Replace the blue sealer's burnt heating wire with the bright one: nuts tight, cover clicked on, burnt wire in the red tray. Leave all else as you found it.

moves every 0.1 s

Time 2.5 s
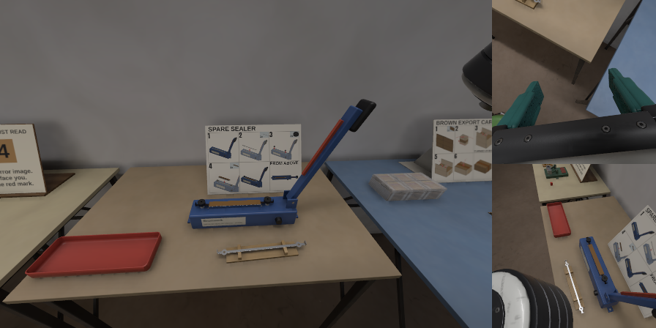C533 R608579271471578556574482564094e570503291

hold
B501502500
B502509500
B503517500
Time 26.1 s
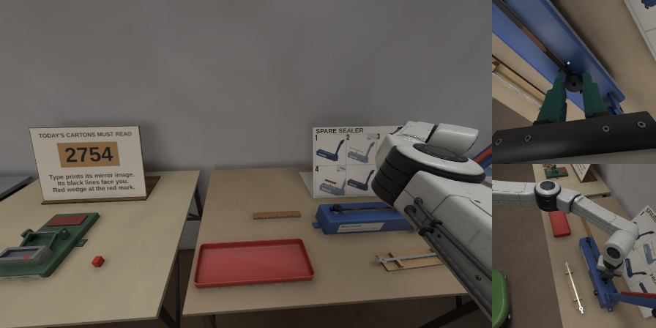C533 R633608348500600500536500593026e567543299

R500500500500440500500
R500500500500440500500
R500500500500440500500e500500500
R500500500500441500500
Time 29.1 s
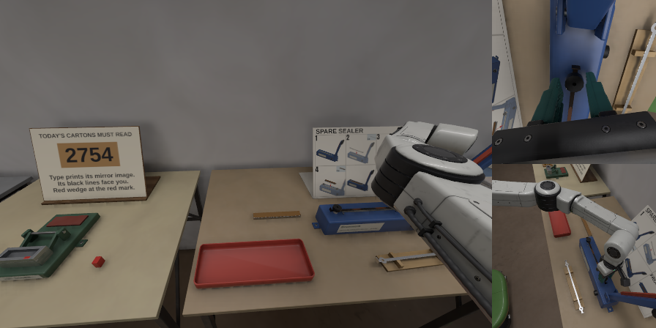C533 R633608348500600500528500404035e567543299

R500500499500558500500
R500500500500560500500e500498500
R500500500500560500500
R500500500500560500500
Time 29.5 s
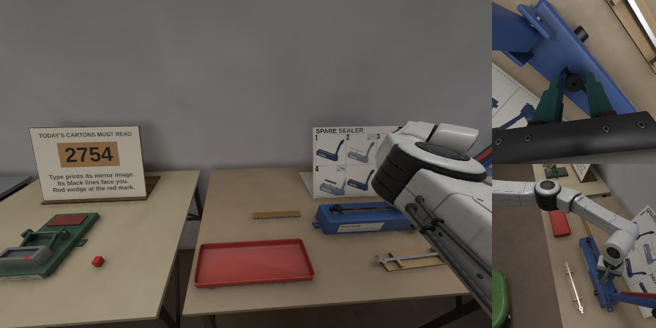C533 R633608348500600500445500417035e566543299

R500500499500560500500
R500500499500560500500e499499500
R500499500500560500500
R500499500500560500500
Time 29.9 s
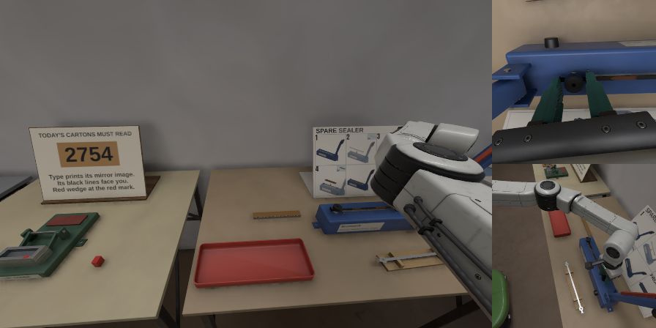C533 R633608348500600500401500490035e566543299

R500500500500560500500e501501500
R500500500500560500500
R500499500500560500500
R500500499500560500500e502498501
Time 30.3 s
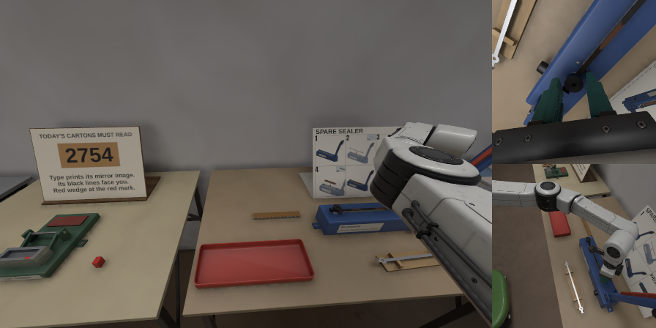C533 R633609348500600500429500570035e566545299

R500500500501560500500
R500499500501560500500
R500500500500560500500
R500499500500561500500e500499500
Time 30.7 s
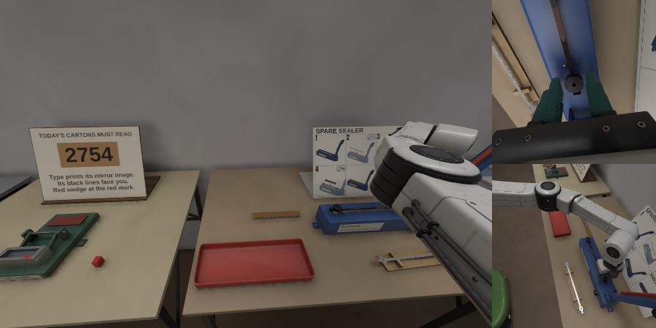C533 R633608348500600500510500600035e566544299

R500499500500561500500
R500499500500560500500
R500500499500560500500e500499500
R500500500501560500500
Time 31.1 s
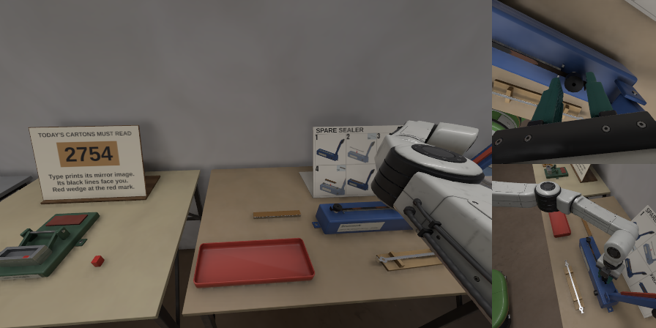C533 R633608347500600499583500555035e566543299

R500499500501560500500
R500500499500556500500e499501500
R500500500500535500500
R500500500500513500500
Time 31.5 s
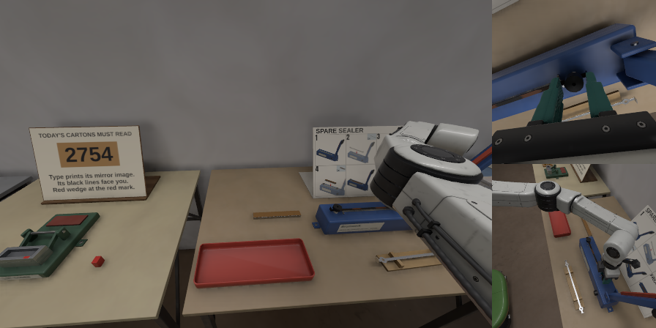C533 R633608348500600500599500485035e566544299

hold
R500499500
R500499500500500500465
hold
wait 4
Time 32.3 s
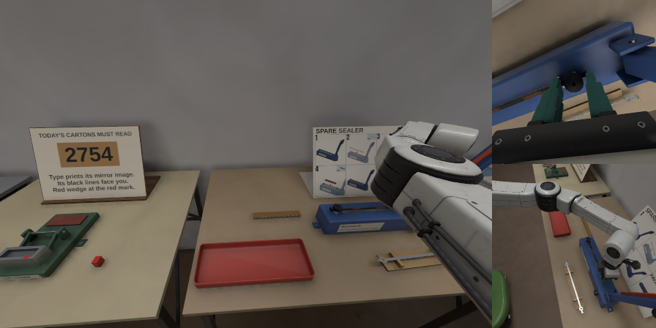C533 R633608347500600500598500483035e566544299

hold
hold
hold
hold
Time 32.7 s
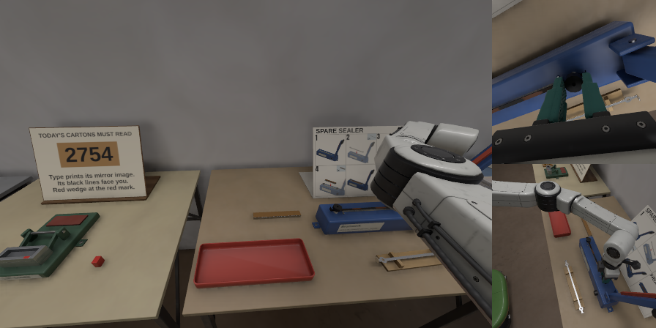C533 R633608347500600500598500483026e566544299

R500500500500496500500
R500500500500475500500
R500500500500453500500e500498500
R500500500500443500500
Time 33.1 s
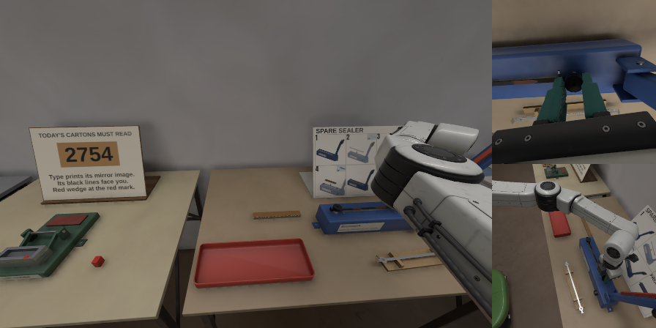C533 R633608348500600500596500528026e566543299

R500500500500441500500
R500500500500440500500e500500500
R500500500500439500500
R500500500500440500500
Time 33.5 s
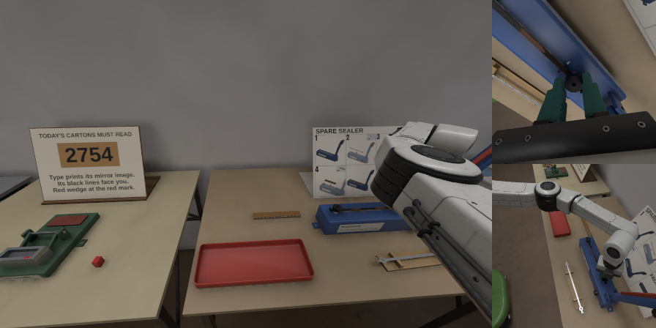C533 R633608348500600500539500592026e566544299

R500499500500440500500e500497500
R500499500500440500500
R500499500500440500500
R500499500500440500500e500499500
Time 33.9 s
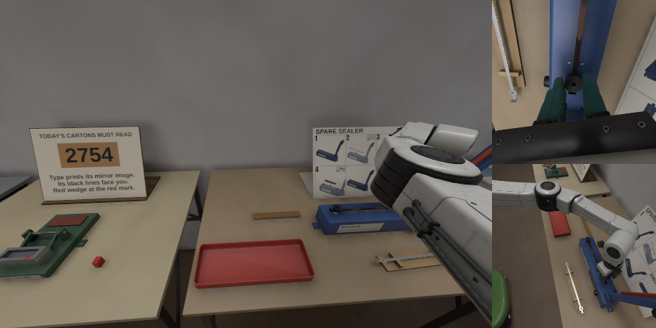C533 R633609348500600500454500589026e566544299

R500499499500440500500
R500499499500440500500
R500499499500440500500e499499500
R500499499500440500500
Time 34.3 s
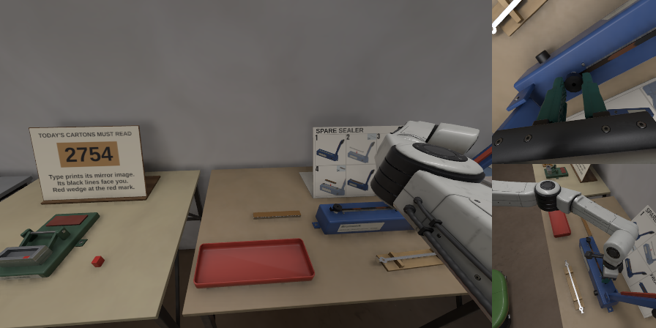C533 R633607348500600500402500521026e566543299

R500499499500440500500
R500499499500440500500e501498500
R500499499500440500500
R500499499500440499500
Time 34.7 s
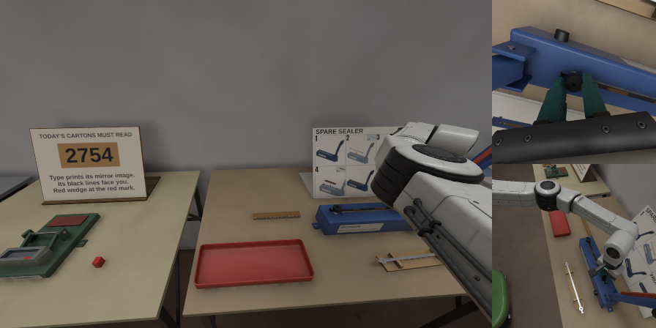C533 R633609348500600501422500438026e566544299

R500499499500440499500e499499501
R500499499500439499500
R500499499500439500500
R500499500500440500500e501498500
